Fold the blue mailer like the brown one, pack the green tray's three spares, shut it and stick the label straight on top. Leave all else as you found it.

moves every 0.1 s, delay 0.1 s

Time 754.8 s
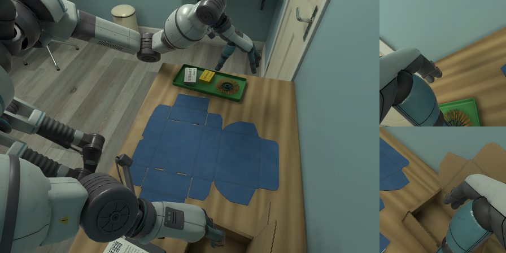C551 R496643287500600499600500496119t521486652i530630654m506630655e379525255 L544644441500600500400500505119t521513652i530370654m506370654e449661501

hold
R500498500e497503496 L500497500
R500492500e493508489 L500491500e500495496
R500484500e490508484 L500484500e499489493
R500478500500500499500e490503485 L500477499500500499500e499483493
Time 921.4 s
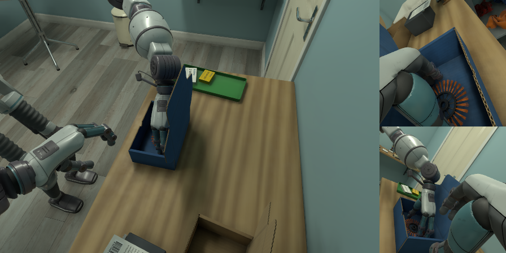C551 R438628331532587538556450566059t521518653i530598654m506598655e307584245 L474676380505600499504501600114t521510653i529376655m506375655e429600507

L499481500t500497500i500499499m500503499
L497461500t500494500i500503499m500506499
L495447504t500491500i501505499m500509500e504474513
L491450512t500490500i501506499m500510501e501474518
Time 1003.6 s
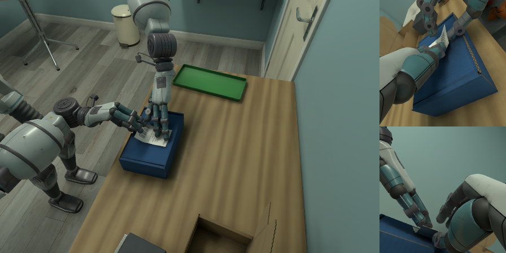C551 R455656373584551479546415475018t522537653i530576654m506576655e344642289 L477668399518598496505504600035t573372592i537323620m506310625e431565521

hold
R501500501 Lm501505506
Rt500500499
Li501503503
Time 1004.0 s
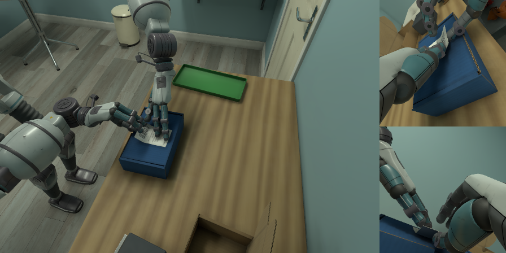C551 R455656373584551479546415475018t521537653i530576654m506576655e345642289 L477668400518598496505504600035t573372592i537323620m506310625e431565521

hold
hold
R497500501
R494500501t500501501
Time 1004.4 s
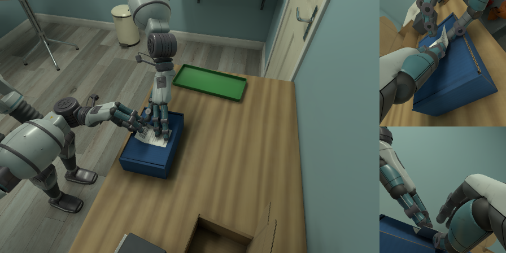C551 R455656373584551479546415475018t522537653i530576654m506576655e344643289 L477668400518598496505504600035t573372592i538323620m506310625e431565521

R492499502
R491498502t500502500 Li501502503
R488498503e497500499
R486498503e497500498 Lm500506506
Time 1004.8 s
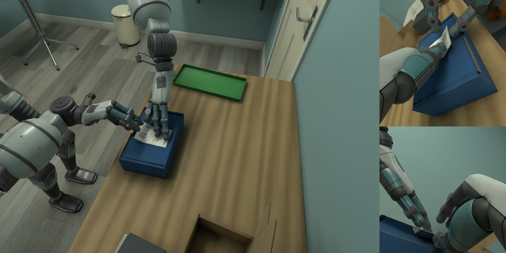C551 R451655374584551479546415475017t522539653i530576654m506576655e343643288 L477668400518598496505504600035t573372592i538323620m506310625e431565521

R491499502 Li501501501
hold
Lm500506507
R501500500
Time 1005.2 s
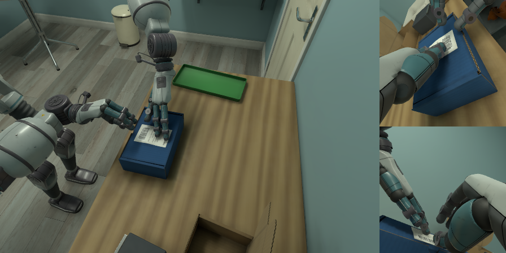C551 R447655375584551479546415475016t522539653i530576654m506576655e342643288 L477668400518598496505504600035t573372592i538323620m506310625e431565521

R498499500t499498500i500503500m500503499
R485492501t499494500i500506500m500506499
R471485500t500491500i500509500m500509500 L500503501i501501501
R466479491t500489500i500510500m500511500e483493484 L498494502
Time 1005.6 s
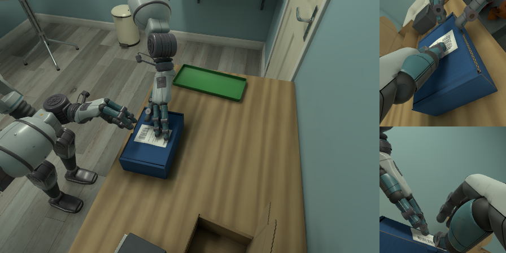C551 R443652375584551479546415475024t521536653i530581654m506580654e339644287 L477668400518598495505504600036t573372592i538322619m506310625e431565521

R469475480t500489500i500511500m500511500e482484476 L493485503
R475473468m500508500e479475468 L477485506503501500500i500501500m501505505
R480474459e475469463 L462494509i499500499m501498498
R482474456e473464461 L467506508i499499499m500495495
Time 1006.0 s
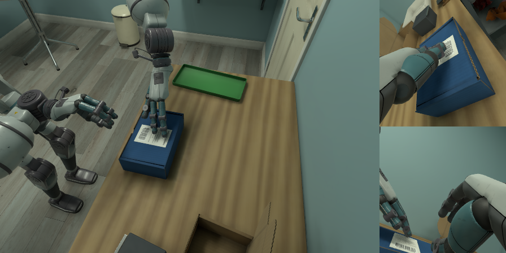C551 R431642365584551479546415475048t521524653i530592654m506593654e330634274 L471663402518598498506501600032t573372592i538324621m506316632e430559525

R483473456e471460462 L482513504m500495495
R484473455e469456463 L494514501m500497497
R485475458e470456467 L498510500501500501500
R490484474e481472481 L499496499m500499498
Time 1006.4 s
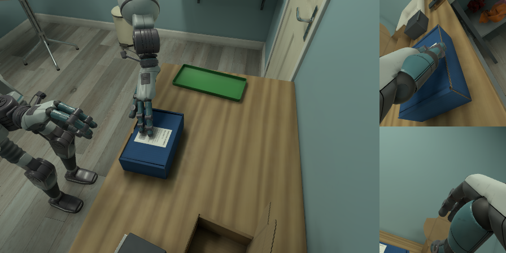C551 R424630346584551479546415475049t521523653i530593654m506593654e317616258 L464667403518598498506501600036t573372592i538323619m506309625e429560526

R496494491e494490494 L498486497m500499498
R500500500500501500500e500501501 L496486490m500501500
L493495484m500501501
L493506485
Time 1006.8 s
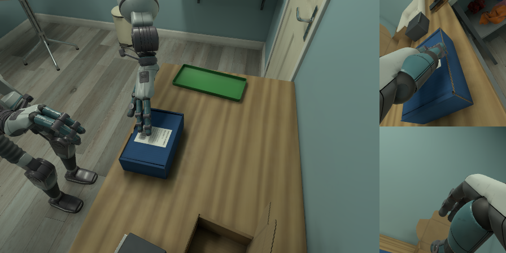C551 R422627342584551479546415475049t521523653i530593654m506593654e315613256 L462663401517598499506500600036t573372592i537323619m506310624e430557523

L495514492
L498513497
L500508500
R500500500 L502496500e501495499
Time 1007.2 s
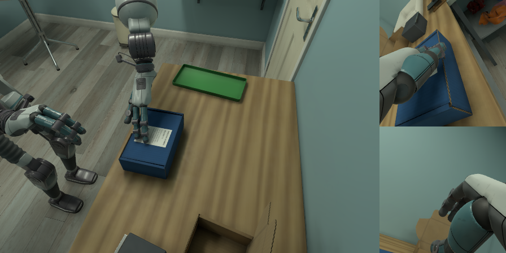C551 R422627342583551479546415475049t521523653i530593654m506593654e315613256 L460667397517598499506500600036t573372592i537323619m506310624e431560521

L507486499m500501502e501489499
L525486494e505492491
L540495491e508501484
L534507492e508509484
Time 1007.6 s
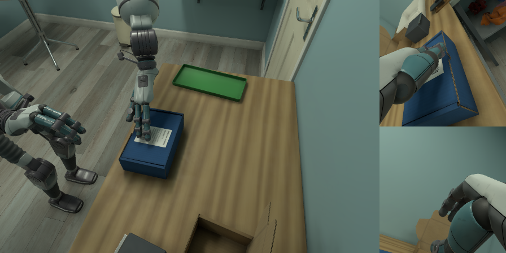C551 R422627342583551479545415475049t521523653i530593654m506593654e315613256 L467663396518598499506500600036t573372592i537323619m506310626e433558518

L519513495e504511491
L506514499e502509495
L501508501e501504497
L500497503m500501501e500496500
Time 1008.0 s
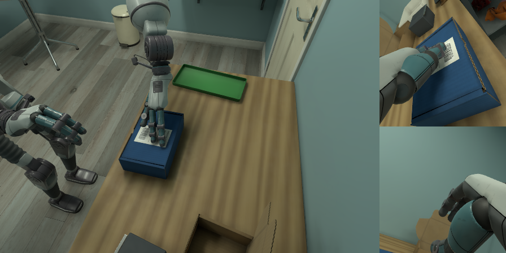C551 R422627342583551479546415475049t521523653i530593654m506593654e315613256 L474667394517599498506501600036t573372592i537322619m506309624e434562515

L501487506
L506487521m501502501
L508495535
L507506532e488506522
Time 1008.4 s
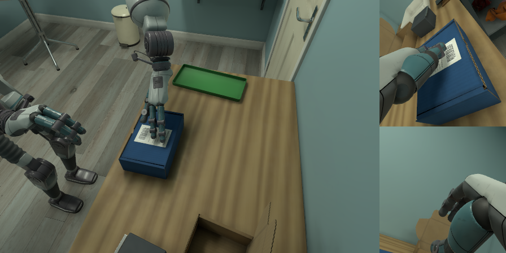C551 R422627342583551479546415475049t521523653i530593654m506593654e315613256 L476663400518598499506500600035t573372592i537323619m506311626e431561522

L504513518m500499500e495506509
L501514506
L500509500
L498496500m500501501
